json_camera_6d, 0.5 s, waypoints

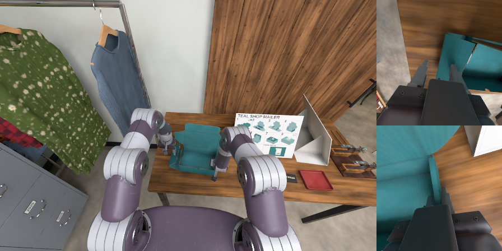R 183 241 962, 8 18 98, 99 11 -10, 13. L -119 171 942, 4 67 74, 99 9 -13, 54. Base. Camera 905, 0 -67 -74
{"right": {"position": [0.183, 0.241, 0.962], "rotation": [0.130, -0.977, 0.167, 0.988, 0.115, -0.099], "gripper": 0.013}, "left": {"position": [-0.119, 0.171, 0.942], "rotation": [0.154, -0.739, 0.656, 0.987, 0.087, -0.133], "gripper": 0.054}, "base": [0.000, 0.000, 0.000]}

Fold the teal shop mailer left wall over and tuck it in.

{"right": {"position": [0.183, 0.246, 0.966], "rotation": [0.128, -0.977, 0.169, 0.989, 0.113, -0.097], "gripper": 0.008}, "left": {"position": [-0.066, 0.178, 0.938], "rotation": [0.152, -0.741, 0.654, 0.962, -0.042, -0.271], "gripper": 0.055}, "base": [0.000, 0.000, 0.000]}
